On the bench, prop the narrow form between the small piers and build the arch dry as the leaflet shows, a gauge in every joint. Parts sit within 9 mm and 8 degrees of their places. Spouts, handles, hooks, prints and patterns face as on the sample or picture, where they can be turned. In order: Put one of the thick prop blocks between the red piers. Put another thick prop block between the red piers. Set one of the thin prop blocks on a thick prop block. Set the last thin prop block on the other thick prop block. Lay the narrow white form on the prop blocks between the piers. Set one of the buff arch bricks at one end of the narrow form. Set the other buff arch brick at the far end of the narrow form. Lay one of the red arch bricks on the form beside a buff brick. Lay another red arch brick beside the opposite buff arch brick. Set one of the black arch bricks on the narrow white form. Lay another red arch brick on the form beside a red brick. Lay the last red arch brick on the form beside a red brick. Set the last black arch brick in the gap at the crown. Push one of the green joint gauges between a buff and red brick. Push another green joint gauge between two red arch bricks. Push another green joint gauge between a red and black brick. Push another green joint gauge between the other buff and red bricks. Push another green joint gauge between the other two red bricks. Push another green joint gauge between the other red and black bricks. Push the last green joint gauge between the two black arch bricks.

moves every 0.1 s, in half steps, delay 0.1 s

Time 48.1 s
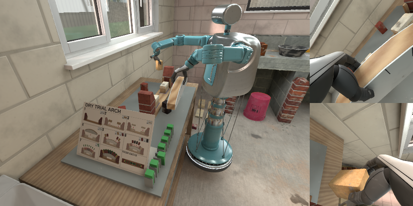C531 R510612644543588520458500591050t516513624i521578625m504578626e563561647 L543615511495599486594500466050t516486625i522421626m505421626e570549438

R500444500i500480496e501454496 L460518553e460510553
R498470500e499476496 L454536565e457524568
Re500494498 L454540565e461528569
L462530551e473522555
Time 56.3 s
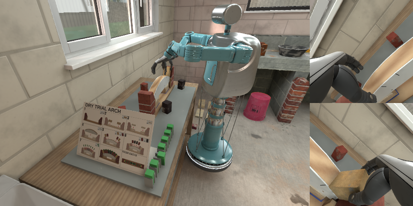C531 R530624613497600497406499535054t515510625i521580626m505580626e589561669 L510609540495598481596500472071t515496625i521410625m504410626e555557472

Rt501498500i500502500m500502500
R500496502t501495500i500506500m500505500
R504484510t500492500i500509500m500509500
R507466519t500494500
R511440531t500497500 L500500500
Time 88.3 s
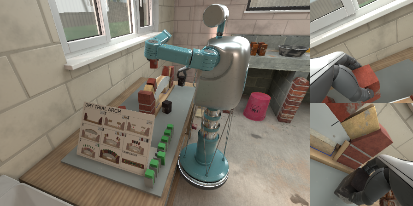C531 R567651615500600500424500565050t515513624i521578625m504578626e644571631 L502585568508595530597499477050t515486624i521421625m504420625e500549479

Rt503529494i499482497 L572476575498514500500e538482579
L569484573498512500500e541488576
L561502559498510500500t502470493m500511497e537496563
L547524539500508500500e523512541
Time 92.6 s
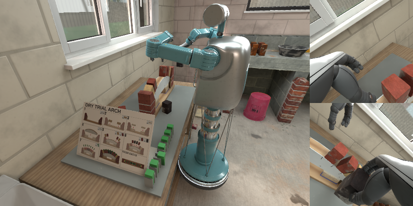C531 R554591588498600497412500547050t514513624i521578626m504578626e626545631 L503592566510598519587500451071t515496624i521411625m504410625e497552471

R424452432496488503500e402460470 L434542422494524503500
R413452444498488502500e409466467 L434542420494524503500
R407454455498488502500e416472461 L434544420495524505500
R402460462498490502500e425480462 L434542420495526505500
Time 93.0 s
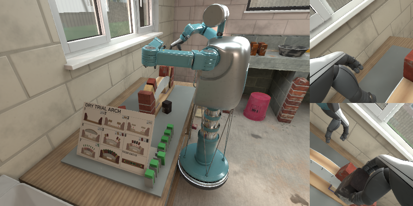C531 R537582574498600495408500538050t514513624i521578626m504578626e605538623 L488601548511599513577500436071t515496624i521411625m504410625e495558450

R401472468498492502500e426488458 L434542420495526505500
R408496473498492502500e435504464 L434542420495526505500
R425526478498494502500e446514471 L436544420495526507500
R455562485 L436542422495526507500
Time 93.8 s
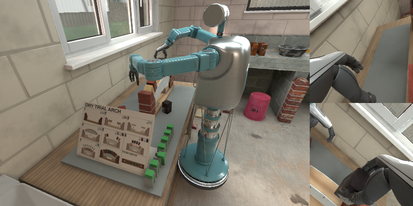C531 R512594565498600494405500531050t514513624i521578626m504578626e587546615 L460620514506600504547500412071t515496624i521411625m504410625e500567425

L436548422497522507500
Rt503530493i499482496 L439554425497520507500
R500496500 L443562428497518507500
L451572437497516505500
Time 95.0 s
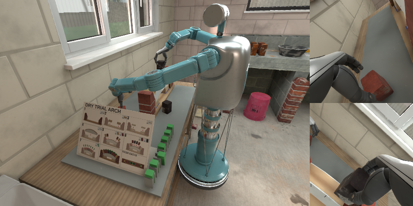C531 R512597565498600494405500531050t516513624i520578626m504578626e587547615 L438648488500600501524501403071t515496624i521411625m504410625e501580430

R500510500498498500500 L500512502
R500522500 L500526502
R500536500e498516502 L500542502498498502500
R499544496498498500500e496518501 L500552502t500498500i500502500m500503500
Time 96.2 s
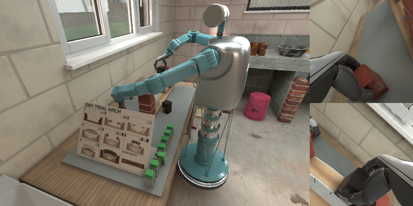C531 R512610565497600492404500530054t516510625i521580626m505580626e586553616 L439661489499600500525500403050t515485624i521421625m504420625e501587435

Rt500498500i500502500m500502500 Lt503460488i499528493m500517496
R500498500t500496500i500505500m500506500
R500482500t500492500i500509500m500510500 Lt503461488
R500460502t500494500m500508500 L500498500t503463489i499526494m500515496
R505434507500502500500t500497500 L500484498t503466491i499524495m500514497
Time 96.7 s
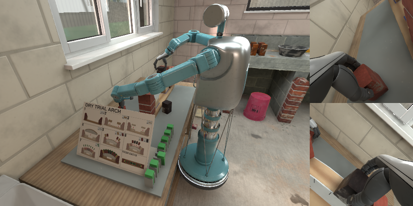C531 R512605565497600492404500530069t516504625i521588626m505588626e586551616 L439661489499600500525500403050t515485625i521421625m504420625e501587435

R513418514500504500500e521452505 L500462500t502469492i500522496m500513497e500492490
R534426531502506500500t500501500 L501430506502498500500t502471493i500520496e498460474
R554450546502506500500 L508406511502496500500t502472494i500519497m501511498
R571486561502510498500 L514398520500494498500t501473494i499518497
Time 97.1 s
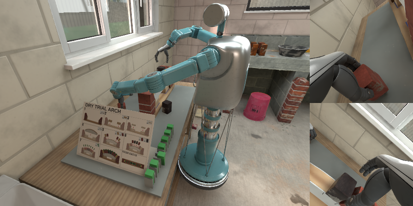C531 R519591571497600493406500533070t515504625i521589626m505589626e595544620 L439649489500600500526500404050t515486625i521421625m504421625e501580430

R578508568502512498500 L517396532500494498500t501474495i499517497
R583524569502512498500e592514543 L525402538502494498500t501475495
R582528567502512498500e593516535 L530406544502494498500
R580528568502514498500e596524530 L532408547501492496500t502473494i500518496
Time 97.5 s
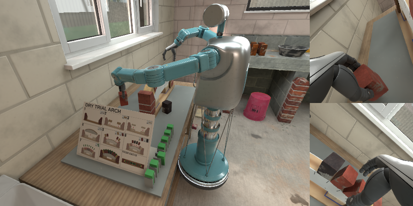C531 R536595586497600494409500542070t515504625i521589626m505589626e614547629 L444628497501600500531500405051t515486625i521421625m504421626e501571425

R580530568502514498500e601526523 L531408550501492496500t502471493i500519496
R583530569502512498500 L531410552502492498500t502469493i500520496m500512497
R582528567502512500500 L533410549502494498500t502468492i499521496e494460513
R580528566502510500500 L532412547502494498500
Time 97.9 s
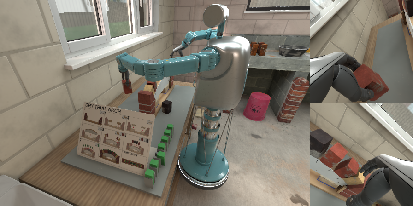C531 R553601600497600495414500550070t515504625i521589626m505589626e637553632 L451609508503600501536500407050t515486624i521422625m504421626e500563427

R573526561502508498500 L530418544502496498500
R557522547502506498500 L522438535502498498500
R538514532 L514456522
R519506517 L506478511500498500500
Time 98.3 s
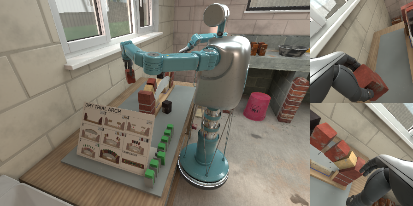C531 R566606611498600496416500554070t515504625i521589626m505589626e656559629 L456596515504600502538500408050t515486624i521421625m504421626e498558431

Lt502470493i500520496
hold
R500500500500502500500
hold
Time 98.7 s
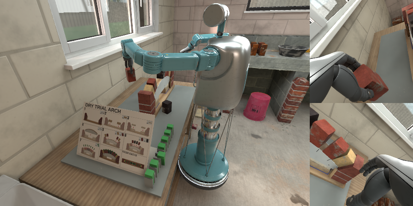C531 R567606611498600496416500554070t515504625i521589626m505589626e657559629 L456595516504600502539500408050t515486624i521421625m504421626e498557431

hold
Lt501471493i499519496 B499500501
B496502509
B490505523
B482508539
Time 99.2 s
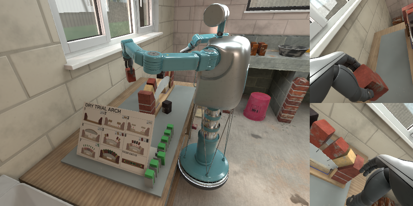C531 R565606610498600496415500553070t515504625i521589626m505589626e654559628 L457595512504600502541500409050t515486624i521421625m504421626e502557425

B476511552
B472512561
B470513566
B470512566
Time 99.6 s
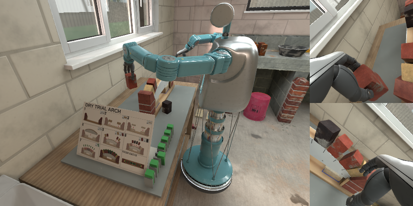C531 R555606590498600496407500538070t515504625i521589626m505589626e637559623 L464595475504600502555500417050t514486624i521422625m504421626e525557396

B472511561
B476510552
B482508539
B489505524
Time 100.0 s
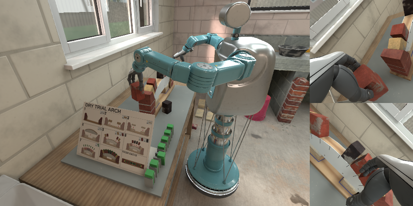C531 R548606568499600496402500521070t515504625i521589626m505589626e624559616 L479595439503600503569500428050t514486624i521422625m504421626e550557374

B497502509
L499496504
hold
hold
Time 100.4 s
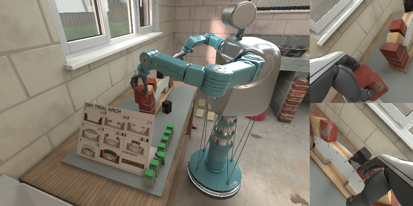C531 R546606565499600496402500518070t515504625i521589626m505589626e622559616 L481595434503600503571500430050t514486624i521422625m504421626e553557372

hold
hold
hold
hold
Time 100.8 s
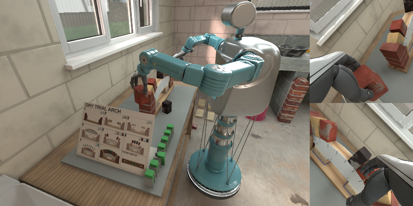C531 R546606565499600496402500518070t515504625i521589626m505589626e623559616 L481595434503600503571500430050t514486624i521422625m504421626e553557372

hold
L505492517
L507488539500498500500
L511482567502494498500
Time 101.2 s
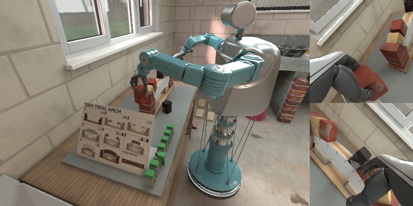C531 R546606565499600496402500518070t515504625i521589626m505589626e623559616 L482595436503600503571500430050t514486624i521422625m504421626e551557373

L515478587502492498500
L519474598504490497500
L519474602504488497500e470472552
L520474604504486497500
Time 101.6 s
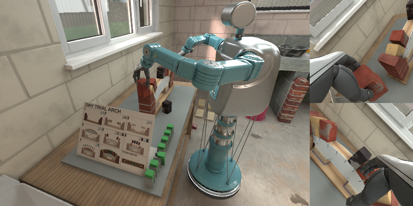C531 R546606565499600496402500518070t515504625i521589626m505589626e623559616 L485591455505600505576500435050t514486624i521422625m504421626e545553383

L520474604506484497500
L520476604506484497500
L517472603506484497500
Re500502500 L517472603506482497500e479472579
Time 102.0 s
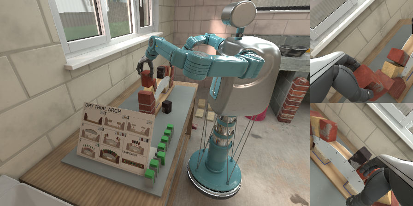C531 R546606565499600496402500518070t515504625i521589626m505589626e623559616 L489586478506599509583500444050t514486624i521422625m504421626e539549398

L520474604506482497500e484470586
L520474604506484497500e489474589
L520476604506484497500e495478590
L520480604506486497500e500484593
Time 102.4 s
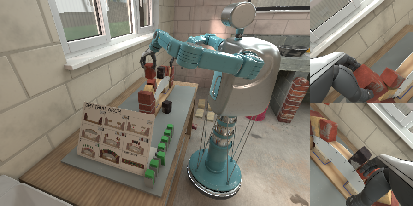C531 R546606565499600496402500518070t515504625i521589626m505589626e622560616 L493581500508599513589499455050t514486624i520422625m504421626e537543417

L519494602506488497500t503470493e504494593
L518518594506488499500e505504588
L518544582504490499500e506518572
L514568557502494500500e504532548
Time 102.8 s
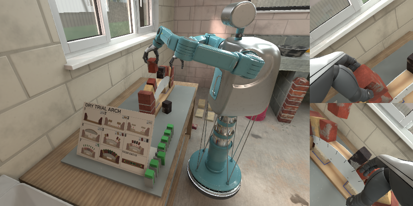C531 R546606565499600496402500518070t515504625i521589626m505589626e622560616 L497583522508598517593499464050t514486624i520422625m504421626e538544436

L510578533502496502500e498534525
L507570515
L506548509
L503522506
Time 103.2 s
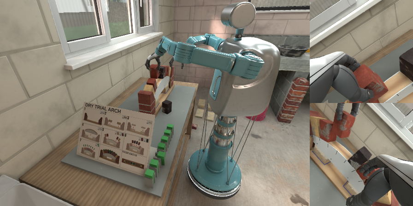C531 R546606565499600496402500518070t515504625i521589626m505589626e622560616 L499598529507598519594499466050t514486624i520422625m504421626e537551440

hold
hold
hold
L502514500502500498500
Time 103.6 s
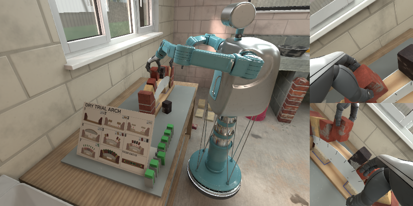C531 R546606565499600496402500518070t515504625i521589626m505589626e623560616 L499600529507598519594500466050t514486624i520422625m504421626e537551440

L503534504
L503546508
L504542510
L503532506
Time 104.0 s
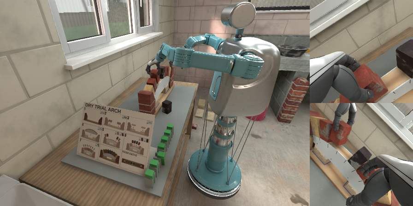C531 R546606565499600496402500518070t515504625i521589626m505589626e623560616 L500608531508598519594499466050t514486624i520422625m504421626e537557441

R500500498 L503522504t502477496i500514498m500509498
R495506485498502500500 Lt501492499i500505499m500503499
R488516467496504501500 Lt500501500i500499500m500499500
R477526445492510501500 Lt500501500i500498500m500498500
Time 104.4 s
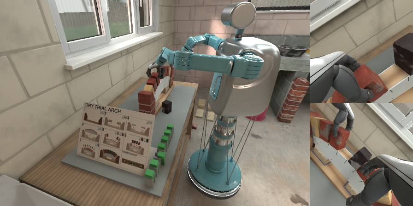C531 R546607563499600495402500519070t515504625i521589626m505589626e618559615 L500612531508598520594499466052t514487624i521421625m504421625e537558442

R469534426489514504500 Lt500501500i500498500m500498500
R465540415485518505500e393500467 Lt501501500i500497500m500497500
R464542409481522505500 L500496498t501505500i500495500m500495500
R462544407479526508500 L499484496t501509500i500491500m500491500e501484494
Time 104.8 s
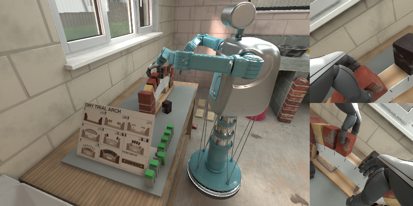C531 R539614546496599486405500530070t515504625i521589626m505589626e597560609 L500612531508598519594499466057t514490624i521418625m504418625e537558442

R464544407479526510500 L497468492t501497500i501503500m500504500
R464544407480526512500 L495444485t501492500m501504500
R464544409478528512500 L495428472t501477498i500515499m501509499
R467550410480526512500e428558421 L494434454t500499500i500501500m500502500
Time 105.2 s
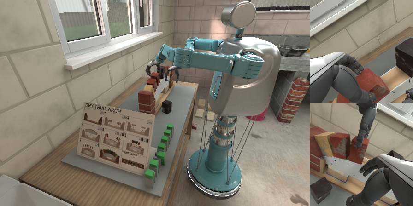C531 R530624526485595473412500548070t515504625i521589626m505589626e576570595 L500603529508598520594499466055t515488624i521419625m504418625e537552438

R470560416482524511500e442562419 L494450440t500497500i500502500m500502500
R477572433486520511500e461566427 L497468444t500506500i500496500
R484578454490516510500e483568446 L499486460498500500500t500502500i500499500
R492568475491512508500e496554466 L501494480
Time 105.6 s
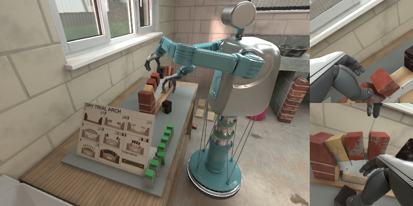C531 R524638509473590465422500562070t515504625i521589626m505589626e567583580 L499594517508598520594499466048t515484624i521422625m504421625e536548427

R496550490
R500526498498502502500
hold
hold
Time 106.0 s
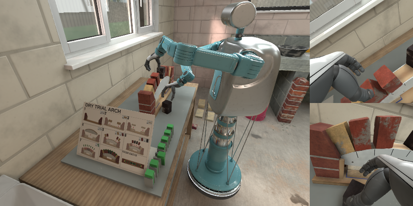C531 R523646507469588464424500565070t515504625i521589626m505589626e567588577 L499593516508598519594499466050t515486624i521421625m504421625e536547427

hold
hold
R498500502 L498502502
R498498502
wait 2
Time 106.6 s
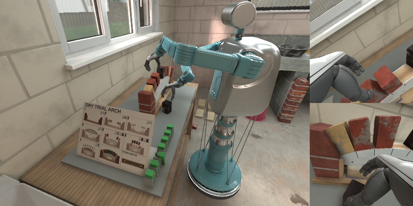C531 R523646507469588464424500565070t515504625i521589626m505589626e568588578 L498593516508598519594499466050t515486624i521421625m504421625e536548427

hold
R500514500 L499502482
R500532500500502500500 L499502460
R502550498 L499504431e501494435
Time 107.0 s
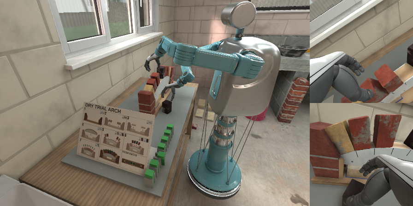C531 R523649507468588464425500566070t515504625i521589626m505589626e568590577 L498594512508598519594499466050t515486624i521421625m504421625e535548423

R500560498t500502500i500498500m500497500 L499504411498500502500
R500554500t500507500i500492500m500492500e504522489 L499506399
R500538500t500511500i500489500m500488499 L498506395498500500500
R500520500t500511500i500489500m500488499 L498506391496500501500
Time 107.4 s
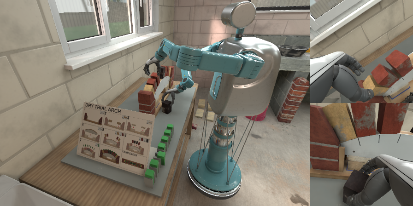C531 R523660507468588464425500566058t516510625i521583626m505583626e569595575 L498595491506598518594500466050t515486624i521421625m504421625e538548403

Rt500510500i500495500m500494500 L498504393496500501500e531502408
Rt500505499i500496499m500498499 L498504393496500501500
Rt501521497i499487498m500494498 L498506393496500501500
Rt502535491i499478495m500489497 L498508393496500501500
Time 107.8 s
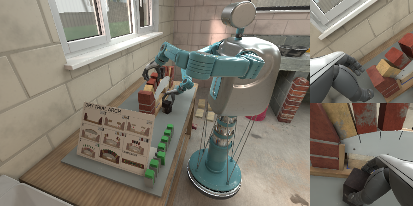C531 R523661507468588464425500566051t516513624i521579625m505579625e569595575 L497596468505599516594501466050t515486624i521421625m504421625e545550383

Rt502539489i499476495m500487497 L498506393496500501500
Rt503541488i499473494m500485497 L498506393496500501500e553508430
Rm500484497 L498506393496500503500
L498504393496500503500
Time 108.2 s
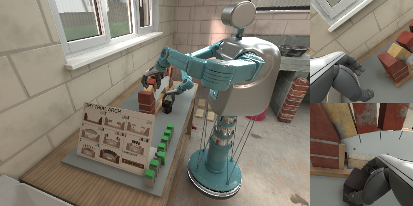C531 R523661507468588464425500566049t516514625i521578625m504578625e569595575 L497597445504599514594501466050t515486624i521421625m504421625e557553367

R500498502t502538489i500476494m500486496 L498506393494500501500
R500482502t501534491i500479495m500488497 L496506393494500501500
R498460500t501530493i500481496m500490497 L498506395496500501500
R498428498t502527494i500483497m500490498e488464512 L500506392496500503500
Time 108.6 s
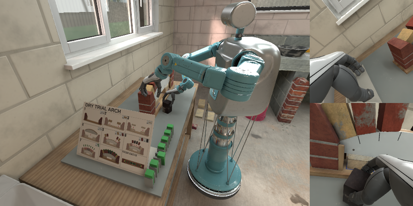C531 R523657507468588464425500566050t514513624i521578625m504578625e569594576 L496598422503599511594501466050t515486624i521421625m504421625e570557357

R502402500t502526495i500484497m500491498e484450515 L500506391496500503500
R503388504500498500500t502525495i499485497e489442520 L498506393496500503500
R502388512500496498500t503524496e494436527 L498506393494500501500
R507392527502492498500e507434541 L498508393494500501500
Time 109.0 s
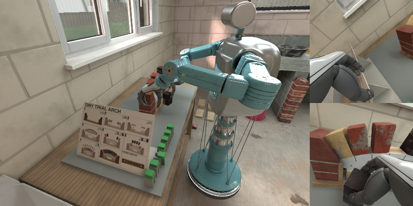C531 R523635508469588464424500565050t514513624i521578625m504578626e567582580 L496600398501600508594502466050t515486624i521421625m504421625e582559351

R511398543502488498500t503527495i500484497m500490498e524434557 L498514395496500503500
R516406556502486500500t503530494i500482497e542434570 L499524399496500503500
R517412564502486500500t503532493i500481496m500489497e557436574 L499536401
R512414569502484498500t503533492i500480496m500488497e571440573 L498552407496500501500
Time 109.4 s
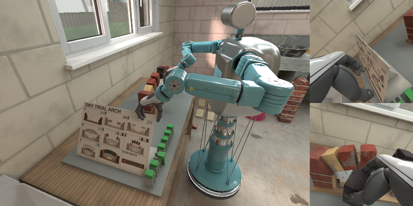C531 R526615520473589462418500558050t515513624i521578625m504578626e575568594 L495605376499600506594503466050t515486624i521421625m504421625e588561349

R504412570502484498500e578444566 L498566415494500503500
R489412567504484497500e571450551 L496578430
R474410561504484499500t503532493e561458538 L497588444496500503500
R456412552502484500500e540466522 L497598458
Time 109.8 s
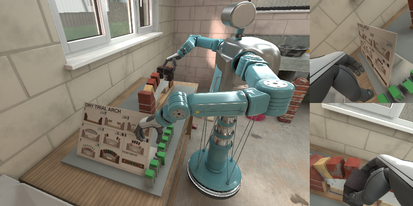C531 R525597534479590461412500547050t515513624i521578625m504578626e590558606 L495621360498600504594503466050t515486624i521421625m504421625e588563349

R445416546502484500500t503531493i499481496m501489497e519468507 L497602468496498501500
R436424541502486500500t503530493i500482496 L496602478
R433438538502488500500t503529494 L498596486496500503500
R443472532502492500500t503528494m500490497 L497576494
